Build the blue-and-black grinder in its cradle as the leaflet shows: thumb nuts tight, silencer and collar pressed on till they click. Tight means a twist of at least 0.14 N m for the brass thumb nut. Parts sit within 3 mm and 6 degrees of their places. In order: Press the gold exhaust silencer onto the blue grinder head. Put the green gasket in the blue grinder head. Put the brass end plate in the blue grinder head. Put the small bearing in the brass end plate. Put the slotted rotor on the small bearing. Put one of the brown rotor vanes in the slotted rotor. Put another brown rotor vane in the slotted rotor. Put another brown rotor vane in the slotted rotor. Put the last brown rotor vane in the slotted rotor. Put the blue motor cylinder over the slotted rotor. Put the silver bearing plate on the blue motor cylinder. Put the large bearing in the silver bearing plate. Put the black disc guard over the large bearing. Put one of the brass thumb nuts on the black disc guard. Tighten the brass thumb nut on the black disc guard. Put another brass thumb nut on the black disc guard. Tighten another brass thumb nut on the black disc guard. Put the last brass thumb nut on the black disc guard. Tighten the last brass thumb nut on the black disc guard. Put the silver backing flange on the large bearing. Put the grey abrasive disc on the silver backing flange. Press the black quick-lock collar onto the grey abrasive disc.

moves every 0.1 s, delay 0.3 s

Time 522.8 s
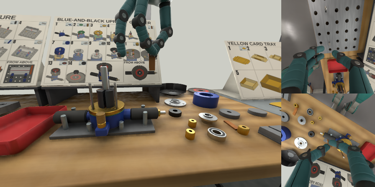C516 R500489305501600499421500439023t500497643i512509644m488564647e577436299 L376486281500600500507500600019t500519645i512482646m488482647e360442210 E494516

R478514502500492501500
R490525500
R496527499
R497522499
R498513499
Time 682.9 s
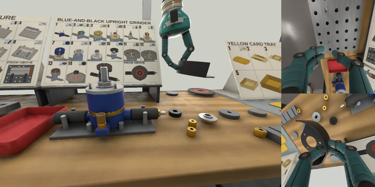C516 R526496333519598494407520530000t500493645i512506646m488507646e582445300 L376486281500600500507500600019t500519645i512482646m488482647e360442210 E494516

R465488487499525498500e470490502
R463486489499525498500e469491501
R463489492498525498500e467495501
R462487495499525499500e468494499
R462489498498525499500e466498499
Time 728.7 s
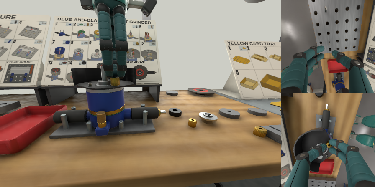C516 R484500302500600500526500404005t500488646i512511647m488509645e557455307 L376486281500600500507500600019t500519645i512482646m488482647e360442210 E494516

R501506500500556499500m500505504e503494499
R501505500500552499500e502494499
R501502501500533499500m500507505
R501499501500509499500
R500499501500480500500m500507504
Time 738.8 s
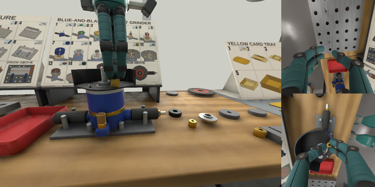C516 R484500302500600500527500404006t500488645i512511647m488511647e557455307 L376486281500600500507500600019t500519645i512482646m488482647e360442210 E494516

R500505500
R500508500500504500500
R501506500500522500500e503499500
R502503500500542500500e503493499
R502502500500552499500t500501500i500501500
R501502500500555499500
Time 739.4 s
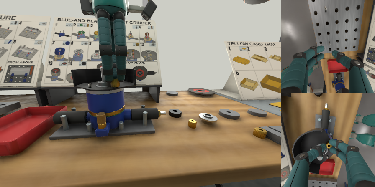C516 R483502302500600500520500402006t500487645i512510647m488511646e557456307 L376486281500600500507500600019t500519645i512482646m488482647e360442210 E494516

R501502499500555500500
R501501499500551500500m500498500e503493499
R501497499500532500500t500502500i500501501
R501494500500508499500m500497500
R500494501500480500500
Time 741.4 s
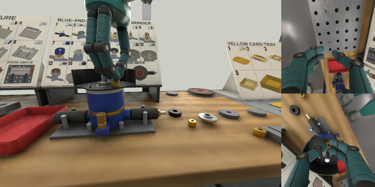C516 R484501301499600500448500415005t500488646i512511647m488509645e558453307 L376486281500600500507500600019t500519645i512482646m488482647e360442210 E494516

R500499501500481499500m500506504e499499500
R499500501500459500500
R499500501500449500500m500500499
R499500501500446500500m500497498e499506501
R499500501500446500500
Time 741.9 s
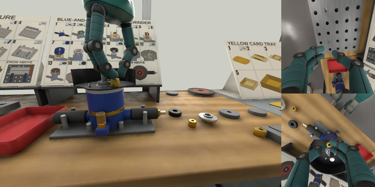C516 R484500301500600500435500424008t500488646i512511647m488514649e558452306 L376486281500600500507500600019t500519645i512482646m488482647e360442210 E494516

R499500501500450500500m500498499
R499504501500469500500
R500508500500492500500
R501506499500520500500e503499500
R501503500500543500500e502493499
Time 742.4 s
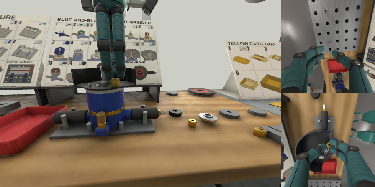C516 R484500302500600500523500403007t500488646i512511647m488512647e557455307 L376486281500600500507500600019t500519645i512482646m488482647e360442210 E494516

R502502500500553499500
R502502499500555500500i500499499m500498499
R501502499500555500500t500501499
R501501499500551499500t500502499e501493499
R501497500500533499500m500497499
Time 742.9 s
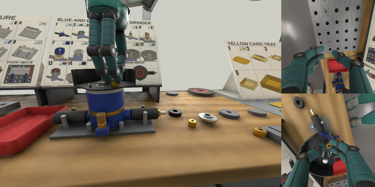C516 R484502302500600500466500406008t500487646i512511647m488513647e557454307 L376486281500600500507500600019t500519645i512482646m488482647e360442210 E494516

R501493500500509500500
R500495501500480500500m500496499
R499498501500457500500m500498499
R499500501499448500500m500499500e499506501
R499500501499446501500t500499500m500501500
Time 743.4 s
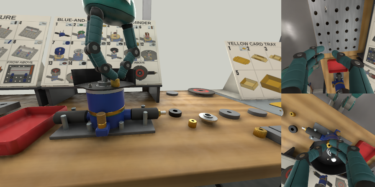C516 R484501301500600500420500440006t500488645i512511646m488511647e558452306 L376486281500600500507500600019t500519645i512482646m488482647e360442210 E494516

R499499501500446501500
R499501501501450500500
R499505500500468500500
R499508499500492500500
R500507500500521500500m500502501e502498500
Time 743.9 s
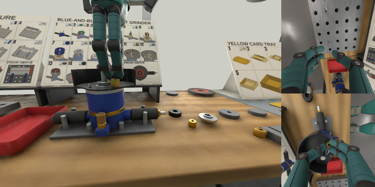C516 R484500302500600500508500400006t500488645i512511646m488510646e557455307 L376486281500600500507500600019t500519645i512482646m488482647e360442210 E494516

R501506501500543500500e502494499
R501506501500553499500m500504503
R501506500500555499500m500505504
R501506500500556499500
R501505500500552499500m500506505
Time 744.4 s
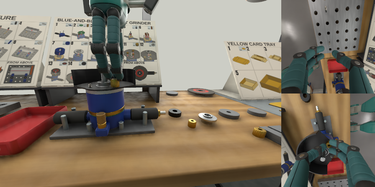C516 R484501302499600500486500401005t500487645i512511646m488509644e557455307 L376486281500600500507500600019t500519645i512482646m488482647e360442210 E494516

R501502501500533499500m500507505e500493499
R501498501500509499500m500508505
R501499502500481500500m500508505
R499500501500459500500m500507503
R499500501500449500500m500500499
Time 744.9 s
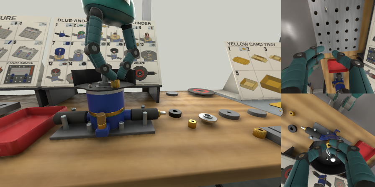C516 R484501301500600500421500439005t500487645i512511646m488508645e558453306 L376487281500600500507500600019t500519645i512482646m488482647e360442210 E494516

R499499501500446500500m500497497
R499500501500446500500m500496497e499505501
R499501501500450500500
R499500500500469500500
R500499500500489500500
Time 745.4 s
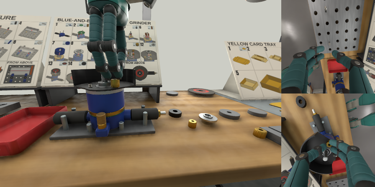C516 R484500302500600500479500402008t500487645i512511646m488514648e557455307 L376486281500600500507500600019t500519645i512482646m488482647e360442210 E494516

R500500500500498500500
hold
hold
R500504500
R500508500500504500500
R501507500500522500500
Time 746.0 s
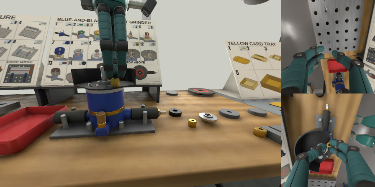C516 R484500302500600500527500404007t500487645i512511646m488511646e556456307 L376486281500600500507500600019t500519645i512482646m488482647e360442210 E494516

R501503500500542500500e502494499
R501502500500552500500i500501501
R501501499500555500500t500501500m500498500
R501501499500555499500m500497500
R501501499500551499500
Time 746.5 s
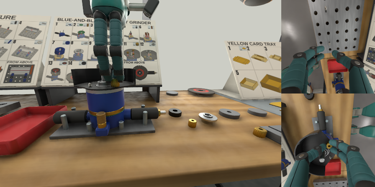C516 R484502302500600500495500400007t500487645i512510646m488513646e557456307 L376486281500600500507500600019t500519645i512482646m488482647e360442210 E494516

R501497500500531500500t500502500
R501493500500507500500m500496499
R500494501500480500500t500502500e501497500
R499498501500458500500e498500500
R499500501500448500500t500499500
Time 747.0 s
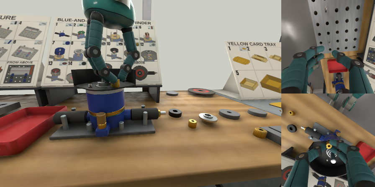C516 R484502301500600500421500438009t500487646i512511647m488513647e558454306 L376486281500600500507500600019t500519645i512482646m488482647e360442210 E494516

R499500501500446500500t500499500m500499500
R499501501500446500500m500501500
R499501500500449500500
R499504500500468500500m500502500
R500507500500493500500
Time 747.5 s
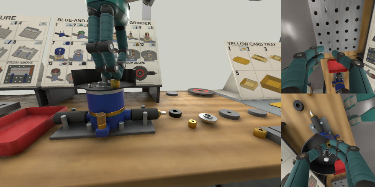C516 R484500302500600500479500402005t500488646i512512647m488509646e557455307 L376486281500600500507500600019t500519645i512482646m488482647e360442210 E494516

R501507500500521500500m500503502e503499500
R501507501500543500500m500504503e504497500
R501506501500553499500m500505504e504497500
R501506500500555499500m500506504e501495499
R501506500500556499500m500507504
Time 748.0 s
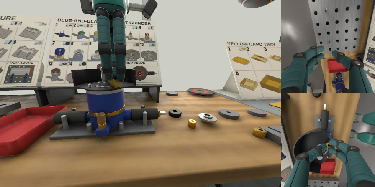C516 R484501302500600500514500401005t500488646i512512647m488508644e557457307 L376486281500600500507500600019t500519645i512482646m488482647e360442210 E494516

R501506500500552499500m500508505
R501502501500533499500m500509505
R501498501500509499500m500510505
R500499502500481500500
R499500501499458500500m500508503
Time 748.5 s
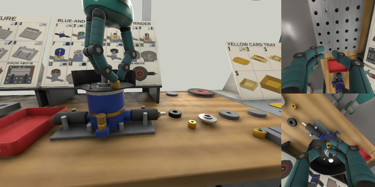C516 R484501301500600500426500433005t500488646i512512647m488507644e557454307 L376487281500600500507500600019t500519645i512482646m488482647e360442210 E494516

R499500501500448500500m500499499e499504501
R499500501500447500500m500495498
R499500501500446500500
R499500501500450501500
R499504500500469500500m500498499
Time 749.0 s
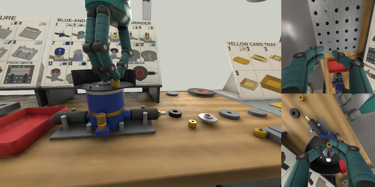C516 R484500302500600500460500408009t500488646i512512647m488517649e557455307 L376486281500600500507500600019t500519645i512482646m488482647e360442210 E494516

R500508500500492500500
R501506500500520500500e504500500
R502503500500543500500e503494499
R501502500500553499500i500499500
R501502499500555499500t500501500
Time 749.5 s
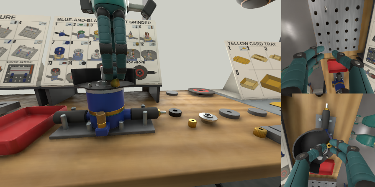C516 R483502302500600500525500403007t500488646i512512647m488511647e556458307 L376486281500600500507500600019t500519645i512482646m488482647e360442210 E494516

R501502499500555500500
R501501499500551500500m500497499e502492499
R501497499500532500500t500502499
R501493500500509500500i500500499
R500494501500480500500m500497499
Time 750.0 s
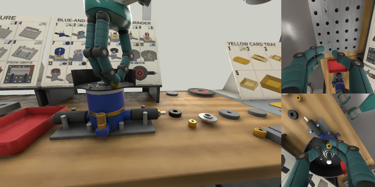C516 R484502301500600500439500421008t500487646i512511647m488513647e557456307 L376486281500600500507500600019t500519645i512482646m488482647e360442210 E494516

R499498501500458500500
R499500501500448500500i500501500m500500501
R499500502500446500500t500500501
R499500501500446500500
R499501500500450500500i500500501m500501500e497502500
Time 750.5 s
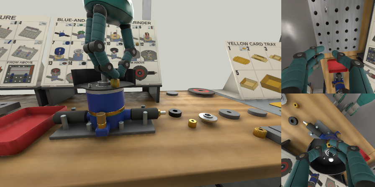C516 R484500301500600500442500419005t500488645i512510646m488510646e557454307 L376486281500600500507500600019t500519645i512482646m488482647e360442210 E494516

R499505500500469500500
R500508500500492500500
R501508500500520500500
R501507501500543500500m500503502
R501506501500553499500m500504503
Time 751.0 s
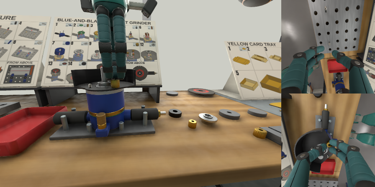C516 R484501302500600500525500403005t500488646i512511647m488509646e556457307 L376486281500600500507500600019t500519645i512482646m488482647e360442210 E494516

R501506500500555499500m500505503
R501506500500556499500e503496500
R501506500500552499500m500506504e501493499
R501502500500533499500m500507505
R501498501500509499500t500499499m500508505
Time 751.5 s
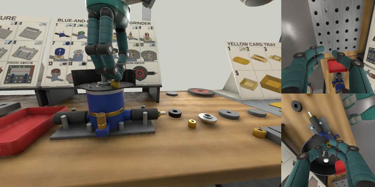C516 R484501301500600500457500410004t500488646i512511647m488508644e557457307 L376487281500600500507500600019t500519645i512482646m488482647e360442210 E494516

R500499502499481500500t500500499m500508504
R499500501500459500500
R500500501500448500500m500500499
R499499501500446500500m500496498
R499500501500446500500e499504501
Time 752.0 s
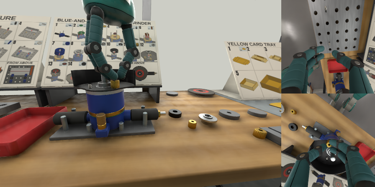C516 R484501301500600500428500430007t500488645i512511647m488513648e557455306 L376487281500600500507500600019t500519645i512482646m488482647e360442210 E494516

R499501501500450500500
R499500500500469500500
hold
R500500500500498500500
hold
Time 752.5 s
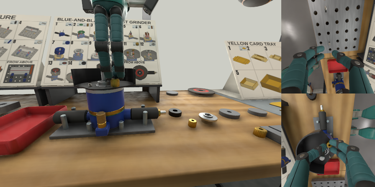C516 R484500302500600500509500400006t500488645i512511647m488512647e556457307 L376486281500600500507500600019t500519645i512482646m488482647e360442210 E494516

hold
R500505500
R500508500500504500500
R501506500500523500500
R501503500500543500500
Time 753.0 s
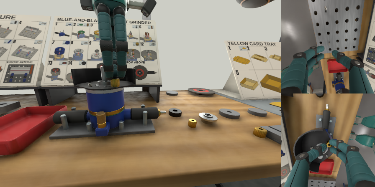C516 R484500302500600500527500404006t500488645i512511647m488512647e556458307 L376486281500600500507500600019t500519645i512482646m488482647e360442210 E494516

R502502500500552500500e503494499
R502502499500554500500t500500501m500498499
R501502499500555500500m500497499
R500501499500551499500m500496498
R500496500500532499500
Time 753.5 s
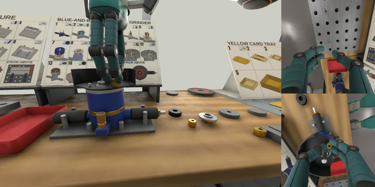C516 R484502302500600500475500403007t500488645i512511647m488513648e557458307 L376486281500600500507500600019t500519645i512482646m488482647e360442210 E494516

R500493500500507500500t500502499m500495498
R500494501500479500500t500503499e502497500
R500498501500457500500t500501499m500499500
R500500501500448500500m500501501
R499500501500446501500m500502501
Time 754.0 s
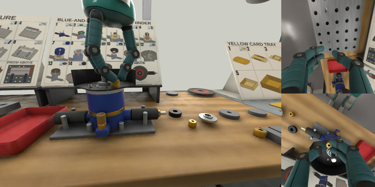C516 R484501301500600500420500440007t500487646i512511647m488511646e557456307 L376486281500600500507500600019t500519645i512482646m488482647e360442210 E494516

R498500501500446500500e497502500
R498501500500450500500e500491499
R499504500500469500500
R501507500500492500500
R501506500500520500500e502499500
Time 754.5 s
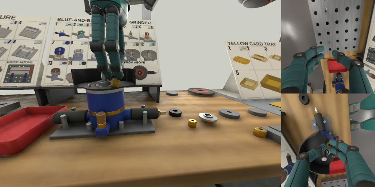C516 R484500302500600500489500401005t500488645i512511647m488510646e556457307 L376486281500600500507500600019t500519645i512482646m488482647e360442210 E494516

R501503500500543500500e503493499
R502502499500553500500
R502502499500555500500
R501502499500555499500m500498500
R501501499500551499500m500497499e501493499
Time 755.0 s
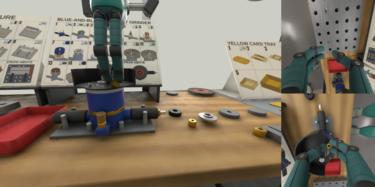C516 R484502302500600500495500400007t500488645i512511647m488512647e557454307 L376486281500600500507500600019t500519645i512482646m488482647e360442210 E494516

R500497500500533500500m500496499
R500493500500508500500t500502500m500495499
R500493501500480500500i500500499m500494498
R500497501500458500500m500497499
R499500501499448500500m500500499e499506501
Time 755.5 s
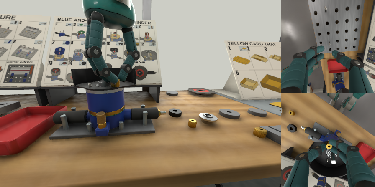C516 R484502301500600500420500440009t500487646i512511647m488514648e558451306 L376486281500600500507500600019t500519645i512482646m488482647e360442210 E494516

R499500501499446500500t500499500m500502500
R499501501500446501500i500500501
R498501501500449501500
R499500501500468500500
hold
